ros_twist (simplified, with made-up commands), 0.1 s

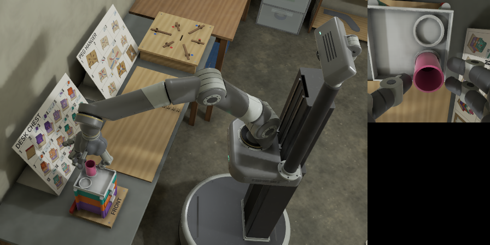R 698 190 220, 5 -2 -100, 96 -27 6, 46, tips 0 -36 176, 30 33 178, 0 34 178, -30 122 159. Base. Camera 458 1107 1608, -6 -63 -77, -100 -3 9

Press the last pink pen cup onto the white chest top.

twist: {linear: {x: 0.000, y: 0.002, z: 0.018}, angular: {x: 0.00, y: 0.00, z: 0.00}}
gripper: {position: 0.047}
thumb: {thumb_x: 0.000, thumb_y: 0.000, thumb_z: 0.000}
index: {index_x: 0.000, index_y: 0.000, index_z: 0.000}
middle: {middle_x: 0.000, middle_y: 0.000, middle_z: 0.000}
ring: {ring_x: 0.000, ring_y: 0.000, ring_z: 0.000}
cmd_vel: {linear: {x: 0.000, y: 0.000}, angular: {z: 0.00}}
